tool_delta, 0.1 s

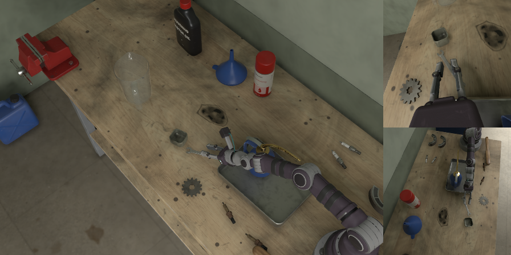R -27 1230 698, -63 57 53, 64 -1 77, 18. Camera 1278, -5 84 54, 100 6 0

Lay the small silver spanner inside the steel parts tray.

R495500501501500499519
